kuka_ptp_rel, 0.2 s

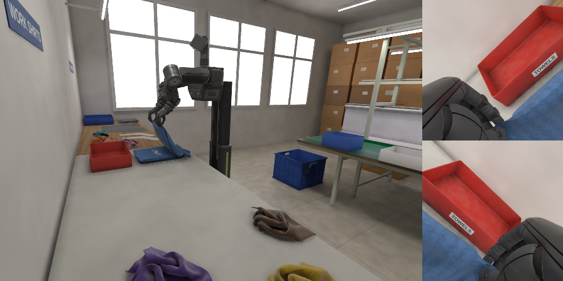R joints 66 67 -102 138 18 -70 88, 389 -206 259, 0 0 -100, 100 0 0, 2, tips 14 35 103, 18 51 106, 4 50 105, -11 45 102, -24 45 92. L joints 93 10 -125 123 39 -81 129, 388 -6 260, 0 0 -100, -100 0 0, 0, tips 14 -36 102, 18 -48 105, 3 -48 104, -11 -44 102, -23 -44 92. Torso joints 932. Base. Camera 782 1412 514, -48 -84 -24, -87 49 3

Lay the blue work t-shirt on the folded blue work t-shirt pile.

R: PTP_REL {A1 -1.09, A2 -2.51, A3 0.12, A4 -5.02, A5 -0.48, A6 2.56, A7 -0.13}
R: GRIP(0.0)
L: PTP_REL {A1 -1.80, A2 0.13, A3 -1.09, A4 -4.26, A5 -1.68, A6 2.95, A7 -1.65}
